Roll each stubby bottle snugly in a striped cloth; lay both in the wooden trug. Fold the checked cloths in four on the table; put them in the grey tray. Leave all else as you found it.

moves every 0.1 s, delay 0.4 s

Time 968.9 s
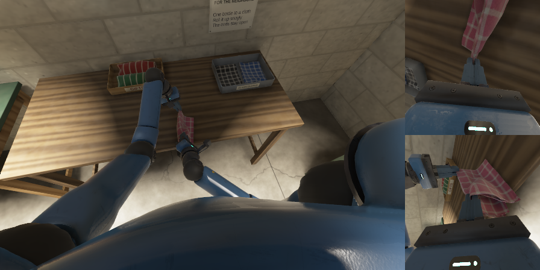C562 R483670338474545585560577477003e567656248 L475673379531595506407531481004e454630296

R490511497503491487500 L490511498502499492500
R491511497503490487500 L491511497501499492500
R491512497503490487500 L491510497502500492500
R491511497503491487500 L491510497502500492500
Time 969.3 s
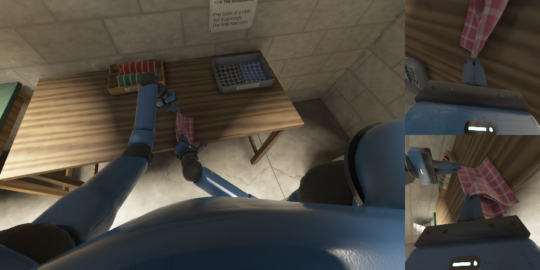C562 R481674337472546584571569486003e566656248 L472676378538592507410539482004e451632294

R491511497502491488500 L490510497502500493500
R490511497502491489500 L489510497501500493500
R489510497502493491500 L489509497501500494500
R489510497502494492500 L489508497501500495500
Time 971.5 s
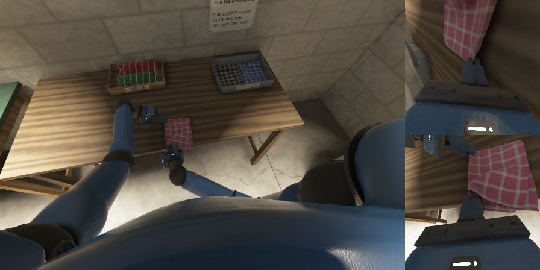C562 R462692332465553577594518531003e556657254 L454693373568572514429569486004e435634290

hold
R499500499 L500500499
R499500497501499500500 L500500498
R499501495503499499500 L499500497
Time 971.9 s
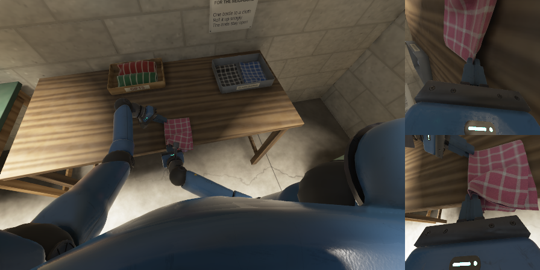C562 R462692332465553577594518531003e556657254 L454693373568572514429569486004e435635289

R499502494503499499500 L499500496
R497504494503498499500 L499501496
R496505496503498499500 L499501497500500499500
R496505497502499499500 L498500498
R496506497501499499500 L498500499
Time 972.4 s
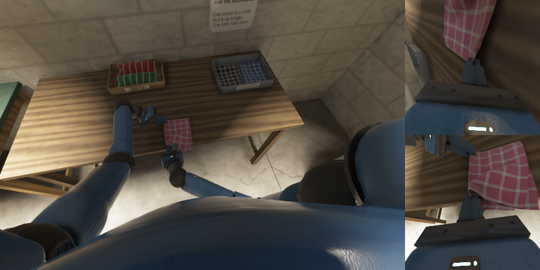C562 R462693331464551578593516532003e556657254 L453693372568572514429569486004e435635289

R496506498502499498500 L498500499501499499500
R496506498502499498500 L498500498
R496504498501499499500 L499500499500500499500
R497503498 L499500500
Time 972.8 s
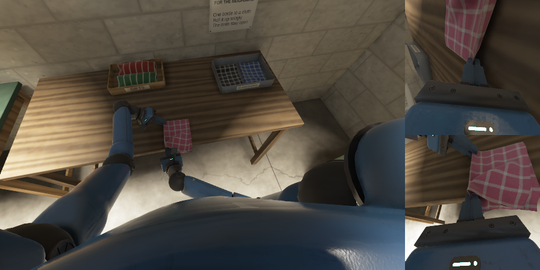C562 R460695329463548579593514534003e556657254 L453694371568572514430570486004e435636287

hold
hold
R500501500
hold
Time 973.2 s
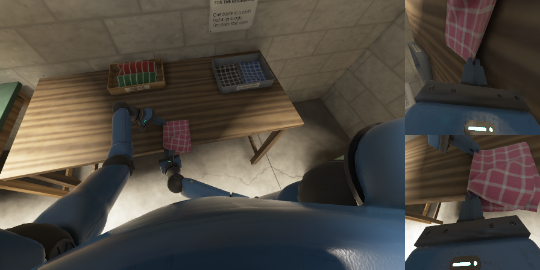C562 R459697328463547580593511536003e555657255 L452694370569571514431571486004e435637287

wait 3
R500501500500500500510
R500501500500500500504
R500501500499499500508
hold
R500499499500500500504
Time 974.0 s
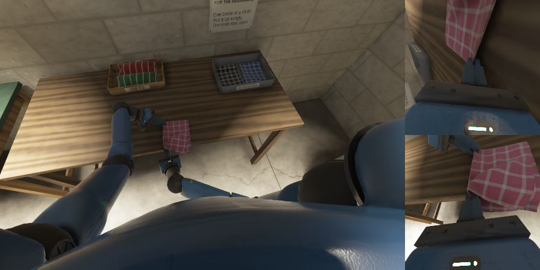C562 R459697328463547580593511536003e554657255 L452694370569571514431571486004e434637287

R501499498500500500500
R502499495499498500500
R504498491497495499500
R506498487495493499500
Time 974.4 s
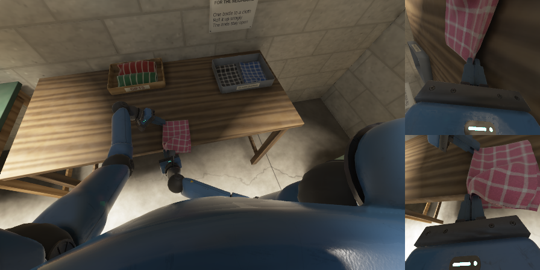C562 R459697328463547580592511537013e555657254 L452694370569571514431571486004e435637287

R507499484495493500500
R507499484495493500500 L501499500500500500509
R507498486495494501500
R508498489495498502503 L501499500500500500510
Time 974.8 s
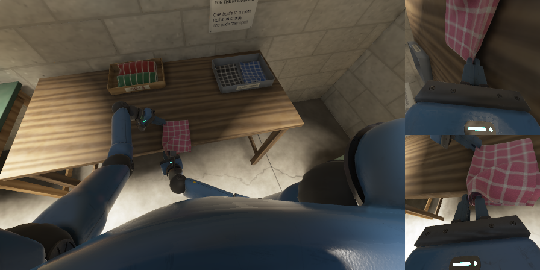C562 R460697325459550576591512541017e558657254 L452694370569571514431571486004e435637287

R509499492496501503500 L502498500500500500507
R508498495497503504504 L503497500500500500505
R509498496497504505500 L503497500
R508498495497504505503 L501497500500500500510
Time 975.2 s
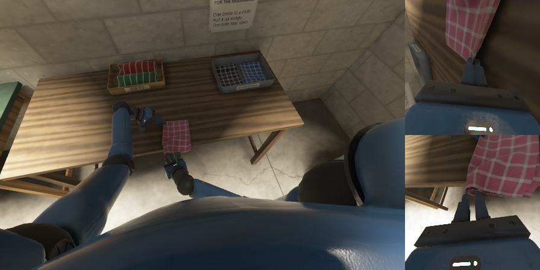C562 R463696319452555568586516548017e565656251 L452694370569571514431571486007e435637287

R507499496497503504500 L499496499
R505499497498502503500 L496495499
L491493498
L487490497
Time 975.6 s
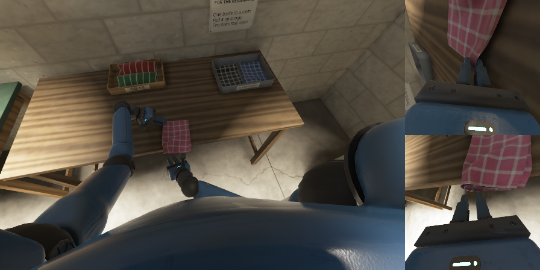C562 R467695316452556567587524543022e570656249 L453693370569571514431571486014e435637286

R500500500 L485488496
L483484495
L482480494
L482477492
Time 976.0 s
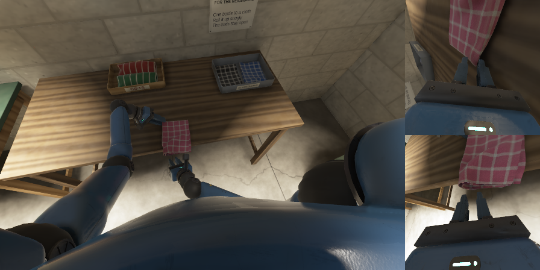C562 R469695315451556567587528540022e572655248 L451690369569571514431571486024e434637286

L481475492
R500499500499501500500 L483478493
L488484495
R500500500500500500500 L492490497
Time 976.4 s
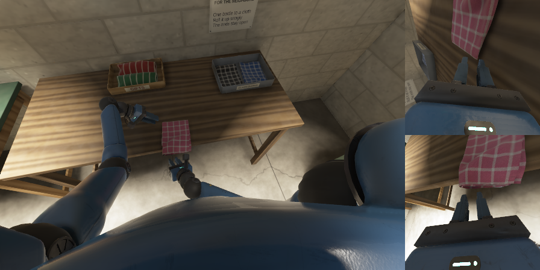C562 R469695315451556567587528540022e572655248 L443682367569571514431571486024e432638284

L496495498
hold
L501500500
hold
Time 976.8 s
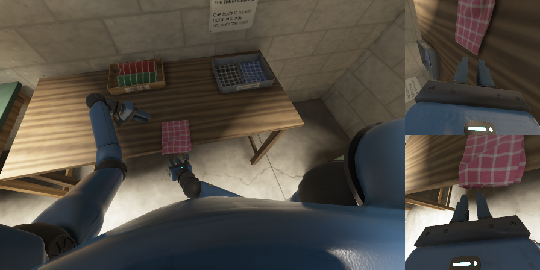C562 R469695315452556567588529539022e572655248 L436674364569571514431571485024e429638283

hold
B500501500
B498506500
B494515501
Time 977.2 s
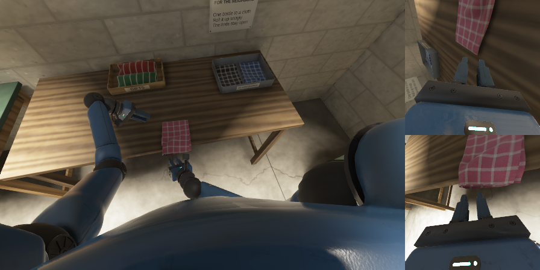C562 R469695315452556567587528539022e572655248 L436673364569571514431571486024e428638283

B490526501
B488532501
B488533501
B490526501
B494515500
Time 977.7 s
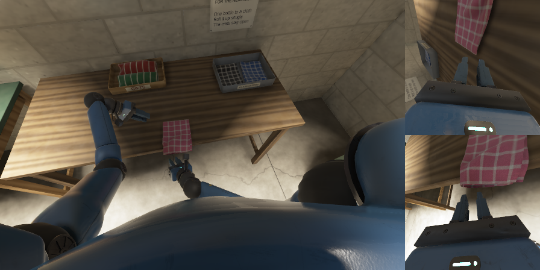C562 R468695314451556567587529539022e571655247 L435673363569571514430570485024e427638282

hold
hold
hold
hold
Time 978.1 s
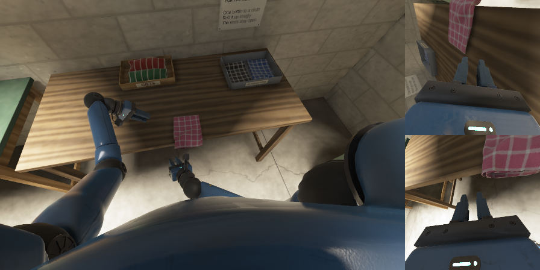C562 R470695316452556567588528539022e574655249 L437673365570570514431571486024e430638284

hold
hold
hold
hold
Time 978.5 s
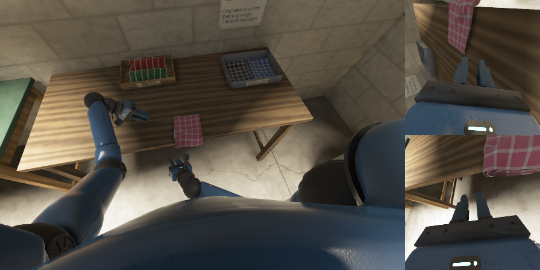C562 R468695315452556567587529539022e571655247 L435673364569571514431570485024e427638282

hold
hold
R500500501500501501500 L499499499500500501500
R501500502499503503506 L499498498501499502500
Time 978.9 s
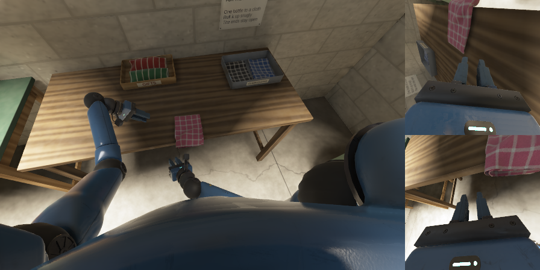C562 R469695315452556567588528539022e573655249 L436673364569571514431571486024e429638283

R504501504498506506500 L500496496502499503500
R506502505497509508511 L500495495502499504500
R508502507497511510500 L500494495502498505500
R508501508497512512511 L499493494502498506500
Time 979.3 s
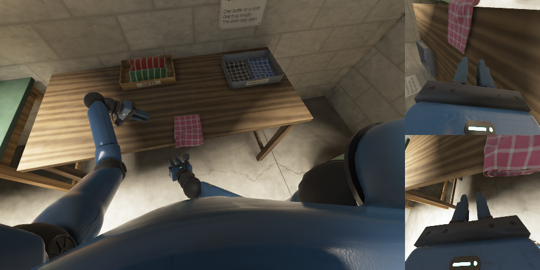C562 R469695315452556568588529539022e572655248 L436673364569571514430570486024e428638283

R508502509496513512500 L499494493502498507500
R508502509496513512506 L498493494503498507503
R508502508496513512500 L498493494503498506500
R509502508496513512505 L499493494503498506500
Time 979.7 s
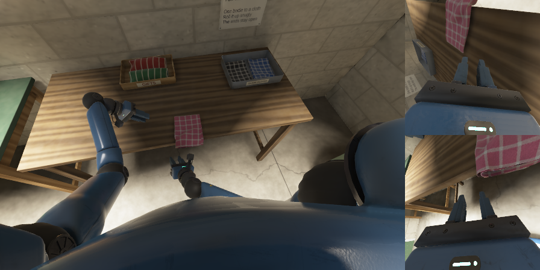C562 R471696318454553571588541526033e572655248 L435671362564575518426566486024e430640279

R509502509496513512500 L499493493502498507500
R509503509496513512506 L499492493502498507500
R509503508497513511500 L499493494503498507500
R509502508497513511505 L499493494503498507500
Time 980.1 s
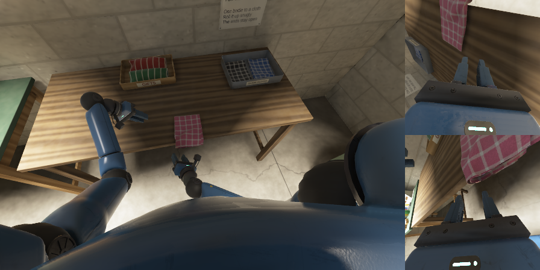C562 R475697322459549577581558506044e572655248 L435668359555580523420559486025e433644275

R508502508496512512500 L499493494502498506500
R509502508496512512506 L499492494502497506500
R509503508496513512500 L498492494503497507500
R509503508496513512505 L499493493503498507503
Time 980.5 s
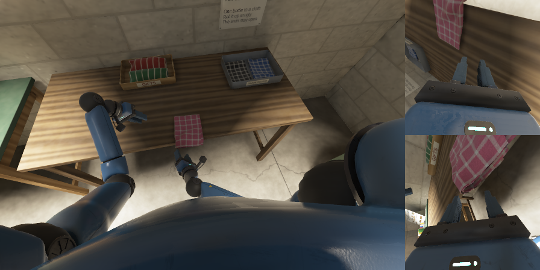C562 R479698326467547582569571487055e571655248 L434665356545585528415550486027e435646271

R509503508496513512500 L499493493503498506500
R509503508496513512506 L499492493502498506500
R509503508496513511500 L498492494502498507500
R508503508497512511504 L498492494503498507500
